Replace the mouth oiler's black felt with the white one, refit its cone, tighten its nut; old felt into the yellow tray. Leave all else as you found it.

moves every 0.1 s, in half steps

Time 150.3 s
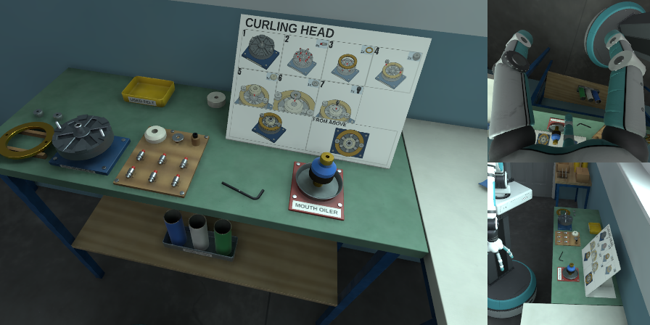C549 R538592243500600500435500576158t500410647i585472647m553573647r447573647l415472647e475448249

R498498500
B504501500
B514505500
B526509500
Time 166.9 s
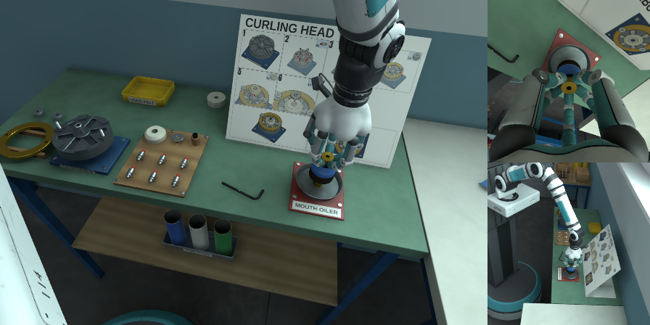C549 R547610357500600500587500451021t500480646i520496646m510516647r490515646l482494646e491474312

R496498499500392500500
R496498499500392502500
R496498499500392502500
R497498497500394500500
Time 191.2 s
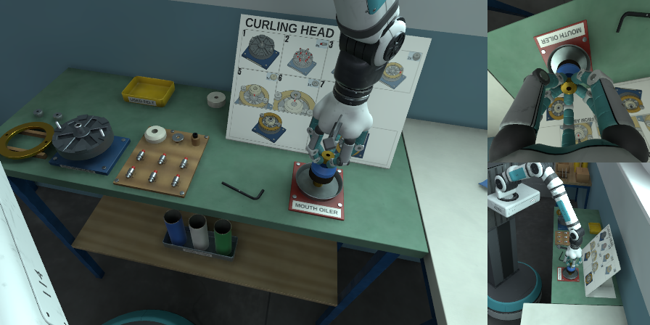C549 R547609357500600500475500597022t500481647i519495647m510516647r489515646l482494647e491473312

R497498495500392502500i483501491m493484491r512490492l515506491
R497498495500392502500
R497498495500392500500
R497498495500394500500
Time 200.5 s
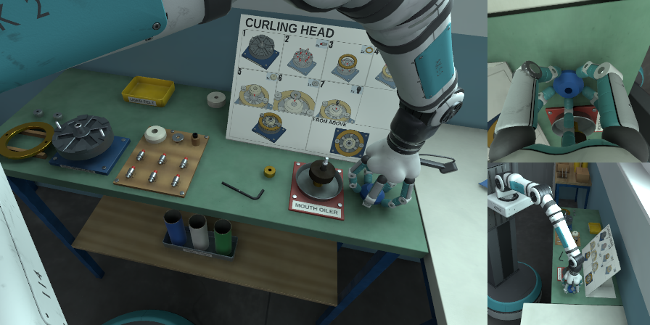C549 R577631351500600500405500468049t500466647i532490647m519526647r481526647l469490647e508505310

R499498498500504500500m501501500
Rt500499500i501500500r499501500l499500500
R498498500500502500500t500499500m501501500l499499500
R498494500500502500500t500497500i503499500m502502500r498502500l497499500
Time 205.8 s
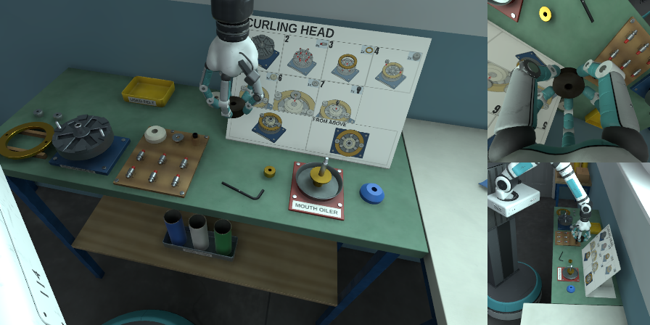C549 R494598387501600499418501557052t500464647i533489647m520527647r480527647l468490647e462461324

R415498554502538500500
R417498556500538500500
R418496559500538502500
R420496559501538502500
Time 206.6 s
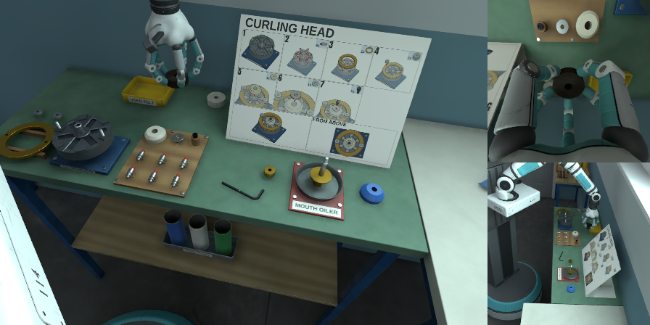C549 R459598414500600499462501592052t500464647i533489647m520527647r480527647l468490647e446470337

R428498567502538500500
R428504567502538500500
R428510567502538500500
R431524566502538500500
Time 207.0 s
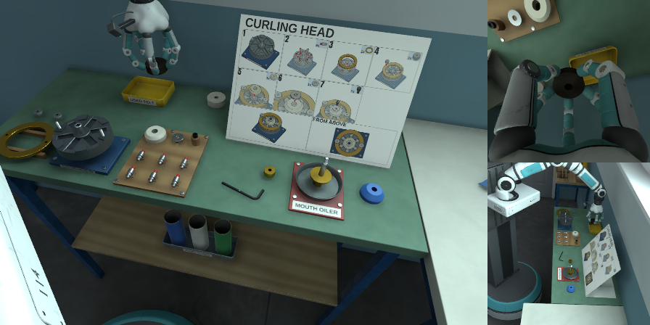C549 R444599430501600499489501599052t500464647i533489647m520527647r480527647l468490647e438480344

R436536561502538500500
R449556550502536500500
R463570534502534500500
R480564516502522500500i499501499
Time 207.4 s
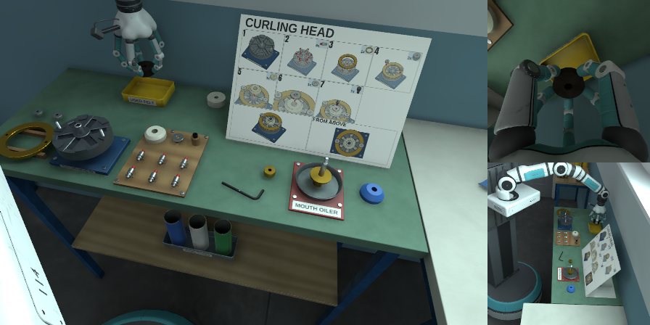C549 R432611441501600499517501599052t500464647i533489647m520527647r480527647l468490647e433499351

R493548504
R498522500
R501506496t500502499m498499500
hold
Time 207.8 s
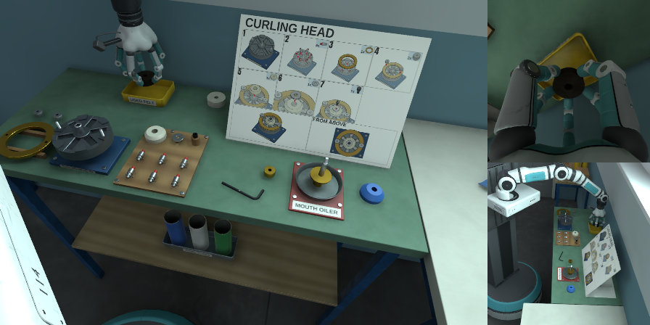C549 R431618442500600500520500598052t500465647i534489646m520527647r480527647l468490647e432504353

R501498496
R499500498
R499510496i498500500
R499522494
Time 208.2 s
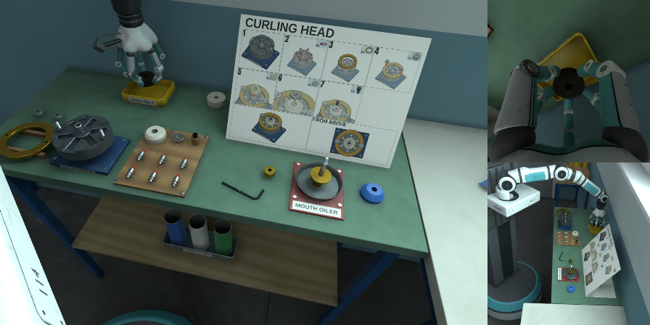C549 R431618442500600500520500598052t500465646i534489646m520527647r480527647l468490647e432505353

R501530494
R501530496
R501526496
R499520496
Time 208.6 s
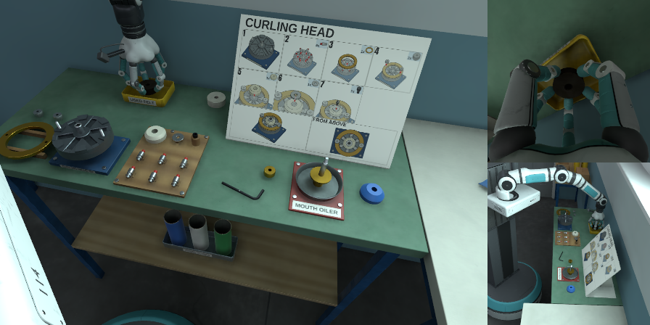C549 R432625442500600500520500598052t500465646i533489646m520527647r480527647l468490647e432510354

R499508496
hold
hold
hold
Rt500501500i499500500m499498500l503501500
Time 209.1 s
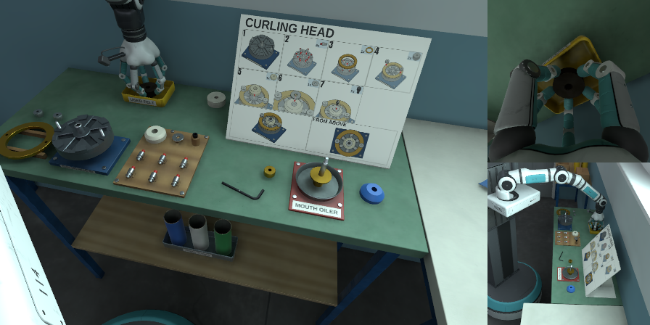C549 R431627442500600500520500598052t500465646i533489646m520527647r480527647l468490647e432511354

R500498498500502500500m500499500r500499500l501500500
Rt500499500i501500500m500501500r500501500l499500500
R499496496500502500500m500501500
R499494496500502500500t500499500m501501500r499501500
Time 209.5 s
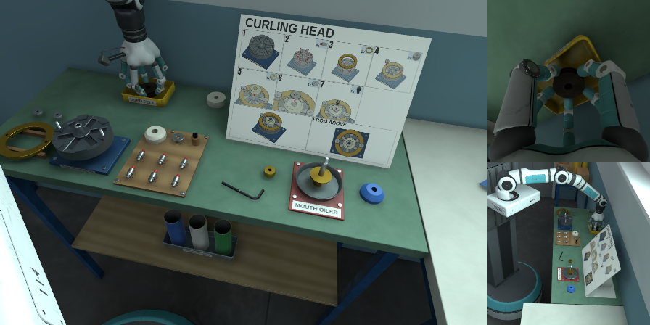C549 R431627442500600500521500598054t500464647i534489647m520528648r480528647l467489648e432511354

R499492498500502500500t500499500i501499500m501501500r499501500l499499500
R500478498t500498500i502499500m501502500r498502500l498499500
R505458495t500499500i501499500m502503500r498502500l497499500
R523438489m501502499l498499499
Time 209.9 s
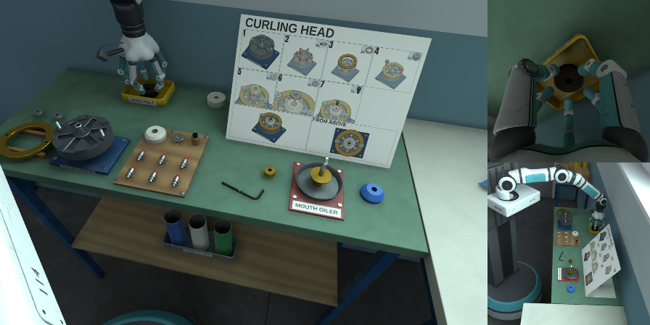C549 R432623442500600500522500598058t500462647i536488647m521530648r478529647l465489647e433508353

R548432481
R576448473m500500499
R596474467500498500500
R608490470
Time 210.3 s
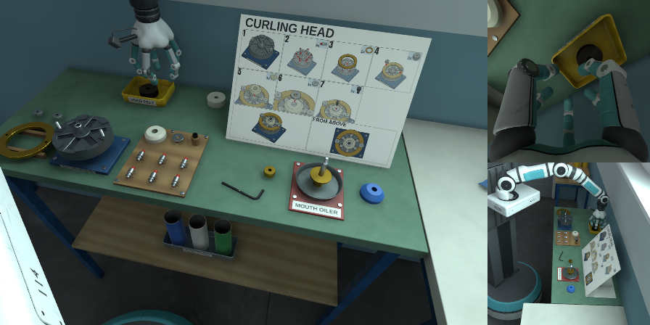C549 R447613437500600500521500598059t500462647i536488647m522531647r478530647l464488647e440495350

R608496476500498500500
R609502483
R608506489500498500500
R594516494
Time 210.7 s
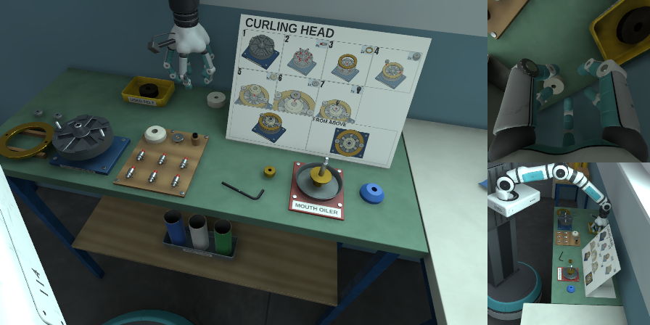C549 R470613433500600500520500598059t500462647i536488647m522530646r478530647l464488647e452496349

R575526495
R546534497
R521532497
R505520495
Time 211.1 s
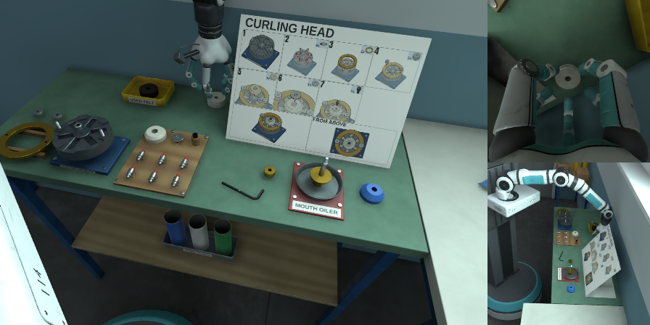C549 R481620433500600500520500598059t500462647i536488647m522530646r478530647l464488647e457504349

R501504496
hold
hold
R502510499t500498500i502500500m501501500r499502500l498500500
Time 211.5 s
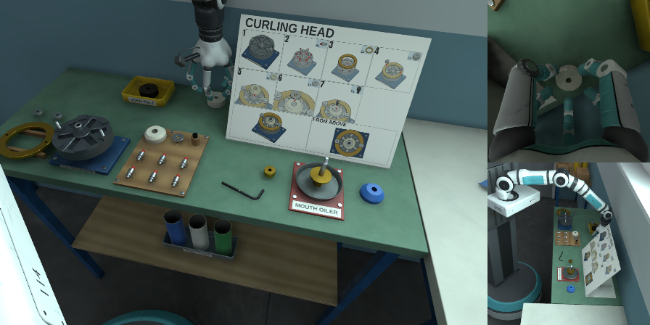C549 R482621433500600500520500598059t500462647i536488647m522530646r478530647l464488647e458504349

R504522501m502502500
R504528501t500498500
R502526500
R501524496
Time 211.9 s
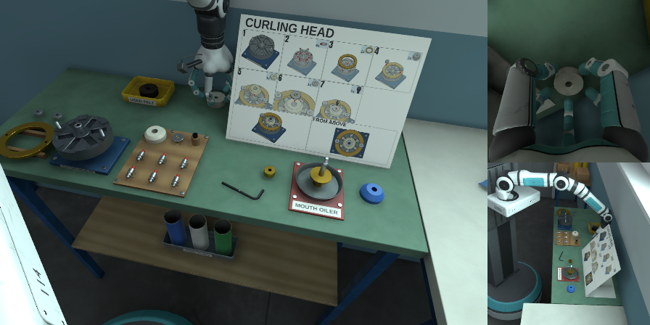C549 R482627434500600500520500598063t500460647i537488647m523532646r477532647l463488647e458510350

R501520496
R499512496
hold
hold
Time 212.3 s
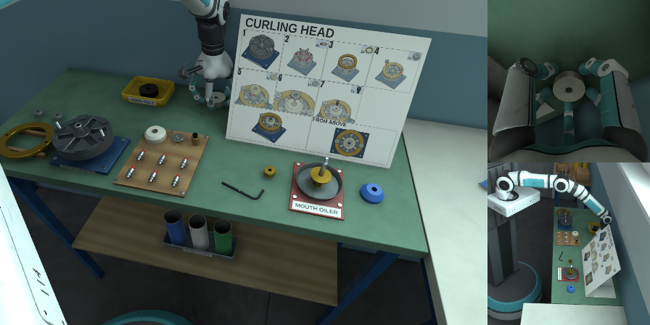C549 R482630434500600500520500598064t500460647i537488647m524532646r477532647l462488647e458512350

hold
R500498498t500502500i498500500m499499500r502498500l502500500
Rt500505500i495501500m497496500r504495500l505501500
Rt500505500
Rt500505500i495502500m497496500r504495500l505502500
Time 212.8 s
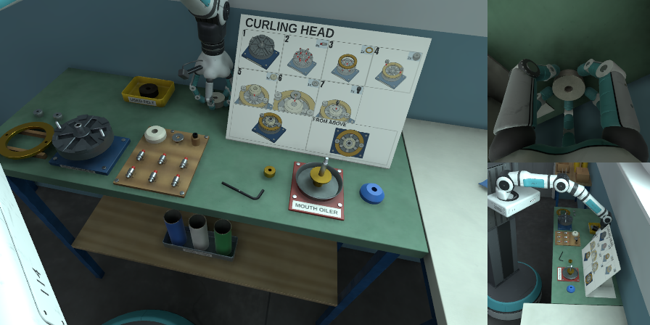C549 R483630434500600500520500598056t500464647i534489647m522530647r479528647l466489647e458513350

Rt500505500i495502500m497496500r504495499l505502500
Rt500501500i500501500m497496500r501499499l505502500
Rt500502499i498501499m499499499r502497498l502501499
Rr502497499
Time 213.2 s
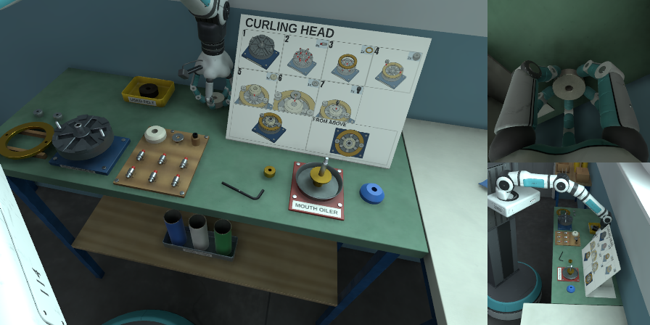C549 R483630434500600500520500598052t500466647i533489647m520528647r481527647l468490647e458513350

R499494496i497501499l501500499
R499482496
R497466493
R489446479
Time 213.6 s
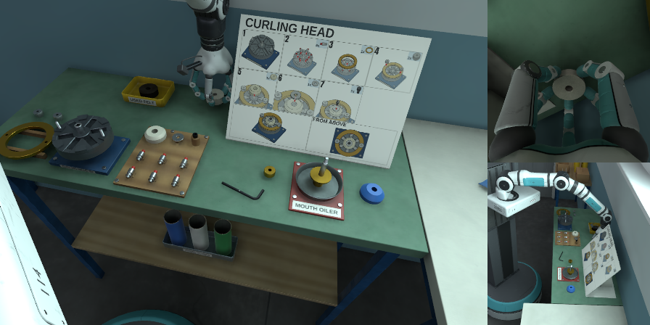C549 R482626433500600500520500598052t500466647i533490647m520528646r481527647l468490647e458509350

R478432462
R466426445
R461430429498498500500
R464438417498490500500
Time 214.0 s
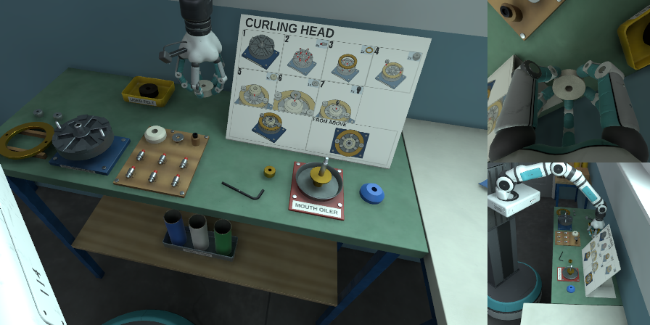C549 R475611421501600500518500598052t500466647i532490647m520528646r481527647l468489647e455487344

R470450411498480501500
R475460406498472501500
R481468405500466500500
R490472403500464500500
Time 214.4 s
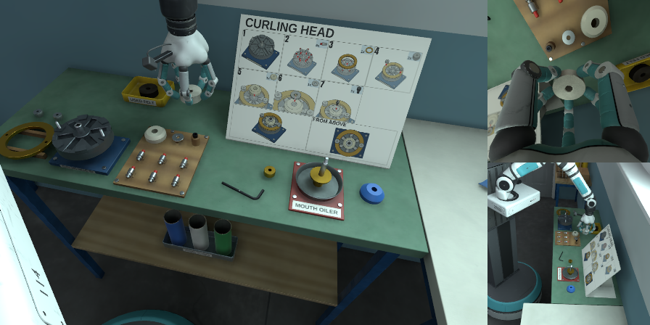C549 R470603401500600501496499600051t500466647i532490647m520528646r481527647l468489647e452468334

R503474402498464501500
R524478407498464501500
R547484415498464500500
R567488427500464500500
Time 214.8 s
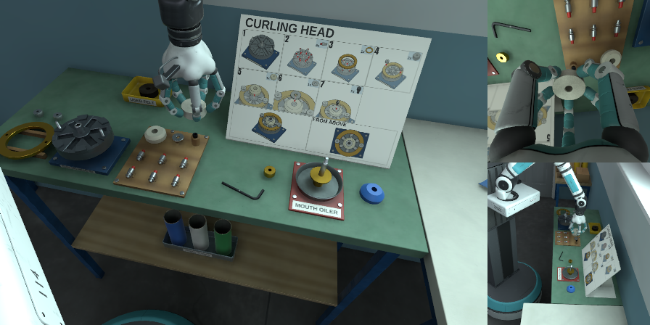C549 R477599382500600500470500595051t500466647i532490647m520528646r481527647l468489647e454457323

R578490440500462500500
R586492451498462500500
R591494456498464500500
R593496463500464500500
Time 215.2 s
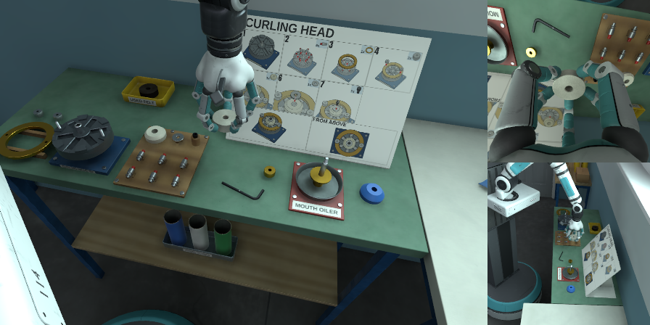C549 R496598372500600500445500583051t500466647i532490647m520528646r481527647l468489647e462456317

R594496467500464500500
R596498469500464498500
R596498469500462498500
R595498471500462498500
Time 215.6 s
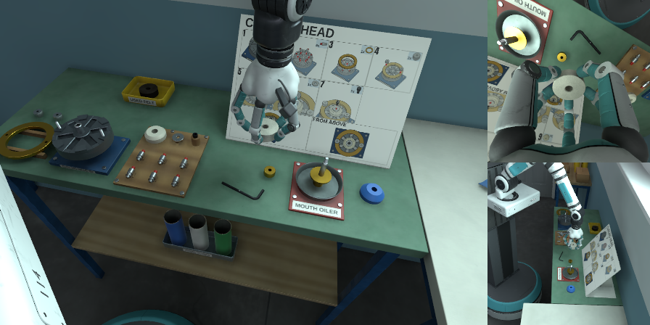C549 R516598366500600500424500565051t500466647i532490647m520528646r481527647l468489647e472458314

R595498471500464498500
R595504471500464500500
R595506471500464500500
R589514472500470498500
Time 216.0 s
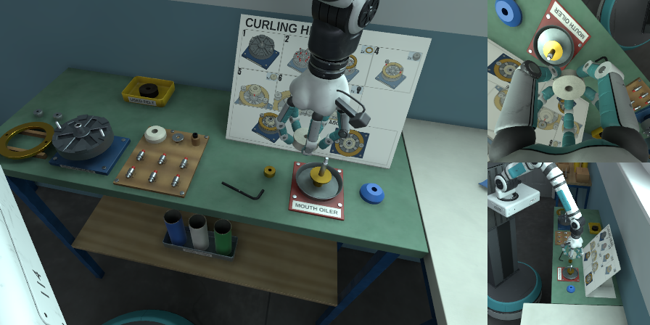C549 R537599360499600500410499543051t500466647i532490647m520528646r481527647l468489647e482464311

R576520475500478498500
R551524483
R527524492
R507514496
